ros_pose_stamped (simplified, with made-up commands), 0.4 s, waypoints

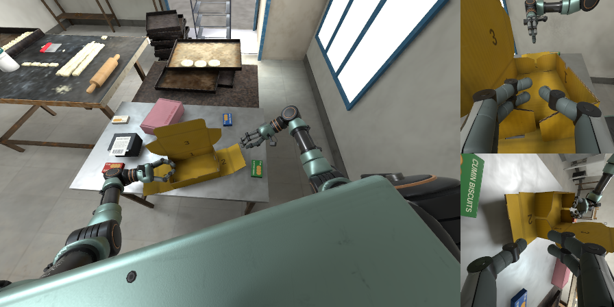R 490 -207 119, 0 81 -59, 0 59 81, 29, tips 0 -24 146, 12 23 147, -12 23 147. L 485 156 75, -1 -99 -16, -99 3 -16, 10, tips 0 11 141, 12 -15 144, -12 -17 145. Base. Camera 116 -20 736, 49 -14 -86, -28 -96 0
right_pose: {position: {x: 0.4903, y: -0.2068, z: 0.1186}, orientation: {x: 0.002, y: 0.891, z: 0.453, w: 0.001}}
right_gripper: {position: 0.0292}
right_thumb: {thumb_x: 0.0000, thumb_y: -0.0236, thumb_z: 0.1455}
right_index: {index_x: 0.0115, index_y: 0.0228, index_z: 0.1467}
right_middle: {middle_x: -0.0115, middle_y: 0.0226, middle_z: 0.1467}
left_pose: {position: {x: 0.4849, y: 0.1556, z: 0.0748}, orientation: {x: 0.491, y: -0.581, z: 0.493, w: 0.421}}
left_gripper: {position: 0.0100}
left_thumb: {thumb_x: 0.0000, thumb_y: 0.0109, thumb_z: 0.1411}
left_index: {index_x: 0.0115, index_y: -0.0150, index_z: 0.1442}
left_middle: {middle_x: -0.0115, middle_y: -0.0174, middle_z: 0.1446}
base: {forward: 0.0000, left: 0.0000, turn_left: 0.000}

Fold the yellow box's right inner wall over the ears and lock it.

right_pose: {position: {x: 0.4909, y: -0.2071, z: 0.1189}, orientation: {x: 0.002, y: 0.891, z: 0.453, w: 0.000}}
right_gripper: {position: 0.0295}
right_thumb: {thumb_x: 0.0000, thumb_y: -0.0237, thumb_z: 0.1455}
right_index: {index_x: 0.0115, index_y: 0.0231, index_z: 0.1468}
right_middle: {middle_x: -0.0115, middle_y: 0.0230, middle_z: 0.1468}
left_pose: {position: {x: 0.4827, y: 0.1552, z: 0.0669}, orientation: {x: 0.489, y: -0.582, z: 0.495, w: 0.420}}
left_gripper: {position: 0.0000}
left_thumb: {thumb_x: 0.0000, thumb_y: -0.0021, thumb_z: 0.1373}
left_index: {index_x: 0.0115, index_y: -0.0018, index_z: 0.1406}
left_middle: {middle_x: -0.0115, middle_y: -0.0023, middle_z: 0.1404}
